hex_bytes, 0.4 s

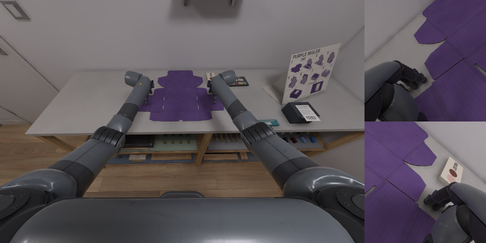R 213 585 625, 0 100 -10, -1 10 100, 96, tips 17 -13 122, 29 106 123, 6 108 124, -18 107 121. L -234 585 617, -1 99 -10, 3 -10 -99, 96, tips 17 13 122, 29 -106 123, 6 -107 124, -18 -107 121. Base. Head 0 55. Camera 1406, 0 82 58, 100 0 0

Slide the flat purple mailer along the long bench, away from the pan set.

84664C80F8008008000008008008008008008008007F480A80080080083F9B381980080080000080080080080080080080080D80C800800800800800800800800
